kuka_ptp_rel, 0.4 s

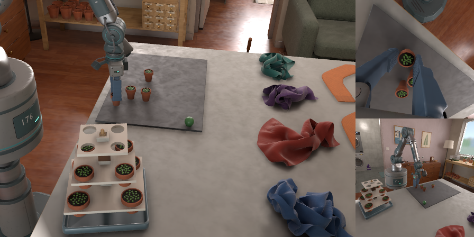R joints -25 31 125 9 25 -13, 412 196 902, -5 5 -100, -50 86 7, 38. Torso joints 225. Base. Camera 960 -966 1679, -21 79 -57, 96 29 5

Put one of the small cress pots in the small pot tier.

PTP_REL {A1 4.65, A2 -5.81, A3 0.71, A4 -1.27, A5 4.95, A6 -1.60}
GRIP(26.7)
